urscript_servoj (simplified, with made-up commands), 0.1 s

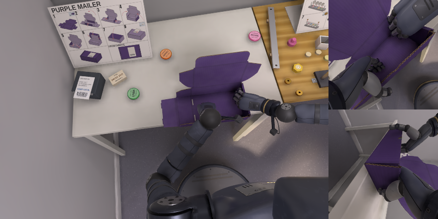R joints 56 52 -102 111 -17 -24 24, 494 -118 843, 74 -2 -67, 6 100 3, 6, tips 15 35 123, 21 55 124, 4 56 125, -12 57 121, -28 60 109. L joints 13 13 -42 115 5 -95 34, 407 44 845, -20 3 -98, -96 19 20, 62, tips 15 -7 124, 22 -84 126, 4 -84 125, -12 -86 122, -28 -89 109. Torso joints 751. Base. Camera 137 198 1772, 35 4 -94, -11 -99 -8
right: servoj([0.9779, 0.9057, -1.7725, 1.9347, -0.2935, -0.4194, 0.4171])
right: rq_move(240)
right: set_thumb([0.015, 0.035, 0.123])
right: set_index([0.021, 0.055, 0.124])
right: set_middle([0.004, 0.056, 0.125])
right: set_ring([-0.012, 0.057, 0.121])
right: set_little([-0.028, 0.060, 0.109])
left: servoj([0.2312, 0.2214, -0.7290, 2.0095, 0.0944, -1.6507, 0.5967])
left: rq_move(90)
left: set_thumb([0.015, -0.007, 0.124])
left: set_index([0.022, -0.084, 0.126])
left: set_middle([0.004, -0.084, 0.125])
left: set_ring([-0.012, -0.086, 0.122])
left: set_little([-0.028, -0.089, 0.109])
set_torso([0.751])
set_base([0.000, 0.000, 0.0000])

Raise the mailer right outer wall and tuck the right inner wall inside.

right: servoj([0.8381, 0.8960, -1.6608, 1.8637, -0.4415, -0.3630, 0.4966])
right: rq_move(254)
right: set_thumb([0.018, 0.062, 0.112])
right: set_index([0.020, 0.046, 0.120])
right: set_middle([0.005, 0.049, 0.122])
right: set_ring([-0.012, 0.053, 0.120])
right: set_little([-0.028, 0.059, 0.109])
left: servoj([0.2412, 0.2101, -0.7308, 1.9642, 0.1157, -1.6674, 0.5854])
left: rq_move(92)
left: set_index([0.022, -0.081, 0.126])
left: set_middle([0.004, -0.086, 0.126])
left: set_little([-0.028, -0.091, 0.108])
set_torso([0.748])
set_base([0.000, 0.000, -0.0006])
